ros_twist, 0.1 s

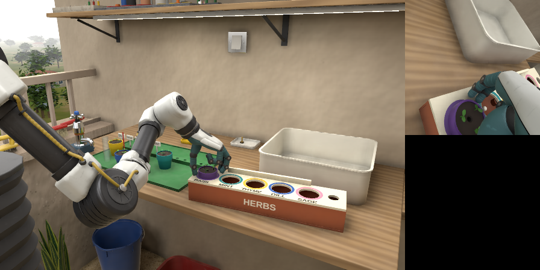R 440 -486 84, -1 0 -100, 56 -83 0, 65, tips 15 6 124, 24 87 125, 7 87 125, -10 40 66, -22 39 59. Base. Camera -395 -735 479, 90 29 -31, 30 -95 -1

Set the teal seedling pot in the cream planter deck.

twist: {linear: {x: 0.025, y: 0.037, z: 0.089}, angular: {x: -0.03, y: 0.03, z: 0.09}}
gripper: {position: 0.066}
thumb: {thumb_x: 0.000, thumb_y: 0.000, thumb_z: 0.000}
index: {index_x: 0.000, index_y: 0.000, index_z: 0.000}
middle: {middle_x: 0.000, middle_y: 0.000, middle_z: 0.000}
ring: {ring_x: 0.000, ring_y: 0.000, ring_z: 0.000}
little: {little_x: 0.000, little_y: 0.000, little_z: 0.000}
cmd_vel: {linear: {x: 0.000, y: 0.000}, angular: {z: 0.00}}
